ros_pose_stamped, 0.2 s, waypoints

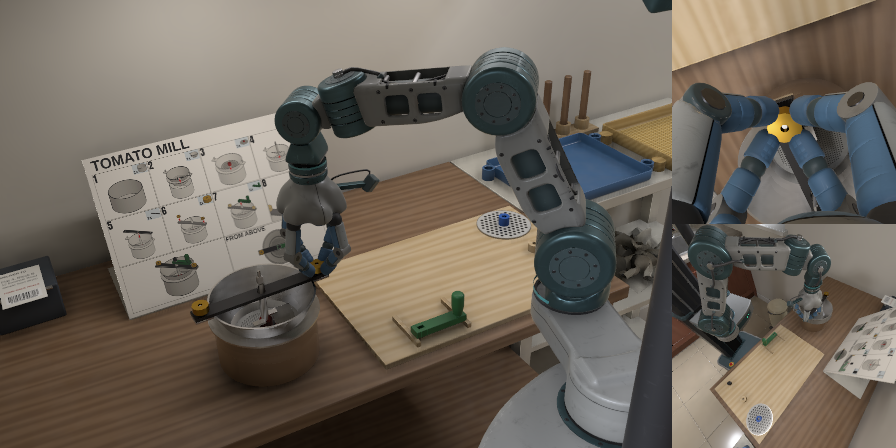R 539 135 151, 0 0 -100, -21 98 0, 19, tips 0 -19 156, 20 0 157, 0 19 157, -18 0 156. Camera -303 773 861, 66 -54 -52, -66 -75 -6
pose: {position: {x: 0.5387, y: 0.1351, z: 0.1508}, orientation: {x: 0.104, y: -0.995, z: 0.000, w: 0.001}}
gripper: {position: 0.0191}
thumb: {thumb_x: 0.0000, thumb_y: -0.0188, thumb_z: 0.1562}
index: {index_x: 0.0196, index_y: 0.0000, index_z: 0.1565}
middle: {middle_x: 0.0000, middle_y: 0.0192, middle_z: 0.1566}
ring: {ring_x: -0.0185, ring_y: 0.0000, ring_z: 0.1564}

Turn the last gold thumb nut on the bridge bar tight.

pose: {position: {x: 0.5386, y: 0.1351, z: 0.1516}, orientation: {x: -0.149, y: -0.989, z: 0.000, w: 0.001}}
gripper: {position: 0.0045}
thumb: {thumb_x: 0.0000, thumb_y: -0.0045, thumb_z: 0.1489}
index: {index_x: -0.0052, index_y: 0.0000, index_z: 0.1426}
middle: {middle_x: 0.0000, middle_y: -0.0054, middle_z: 0.1427}
ring: {ring_x: 0.0053, ring_y: 0.0000, ring_z: 0.1426}
